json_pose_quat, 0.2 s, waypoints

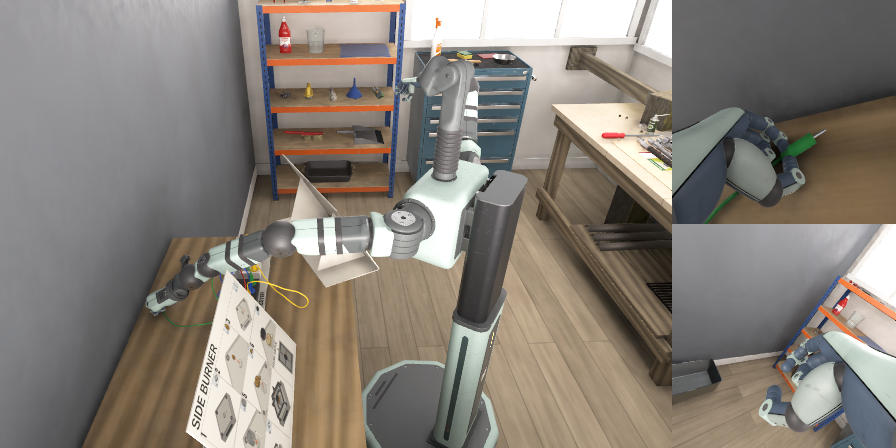R 491 -623 1181, 33 25 -91, 90 -37 22, 11, tips 15 23 91, 15 56 92, 5 37 62, -9 33 55. L 676 527 856, 40 -25 -88, -54 -84 0, 0, tips 15 -29 89, 17 -44 90, 6 -37 59, -9 -34 53. Base. Camera -336 1129 1839, 46 -70 -55, -84 -54 -1
{"right": {"position": [0.491, -0.623, 1.181], "rotation": [0.009, -0.801, -0.561, -0.211], "gripper": 0.011, "thumb": [0.015, 0.023, 0.091], "index": [0.015, 0.056, 0.092], "middle": [0.005, 0.037, 0.062], "ring": [-0.009, 0.033, 0.055]}, "left": {"position": [0.676, 0.527, 0.856], "rotation": [0.067, 0.931, -0.271, 0.234], "gripper": 0.000, "thumb": [0.015, -0.029, 0.089], "index": [0.017, -0.044, 0.090], "middle": [0.006, -0.037, 0.059], "ring": [-0.009, -0.034, 0.053]}, "base": [0.000, 0.000, 0.000]}

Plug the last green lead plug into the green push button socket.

{"right": {"thumb": [0.015, 0.023, 0.090]}, "left": {"position": [0.676, 0.527, 0.854], "rotation": [0.067, 0.932, -0.271, 0.232], "thumb": [0.016, -0.040, 0.084], "index": [0.018, -0.035, 0.084], "middle": [0.006, -0.037, 0.057], "ring": [-0.009, -0.034, 0.051]}}
